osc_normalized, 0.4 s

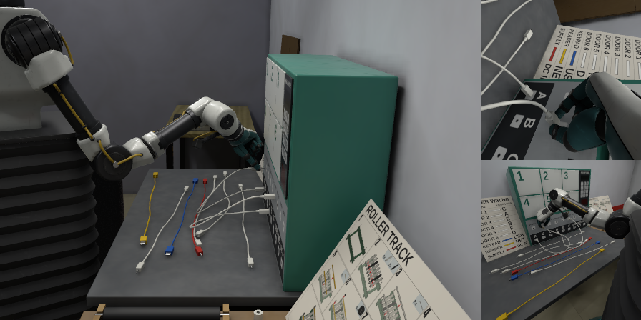R 597 -239 964, 50 -33 -80, 54 84 -2, 1, tips 14 36 124, 16 60 125, 7 44 67, -10 42 60, -21 40 54. Base. Camera -155 -1389 1386, 50 82 -28, 86 -51 2

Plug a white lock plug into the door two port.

[0.046, -0.030, 0.002, 0.013, 0.011, -0.002, 1.00, 0.006, 0.008, 0.004, 0.000, 0.000, 0.000, 0.000, 0.000, 0.000, 0.000, 0.000, 0.000, 0.000, 0.000, 0.000, 0.000, 0.000, 0.000]
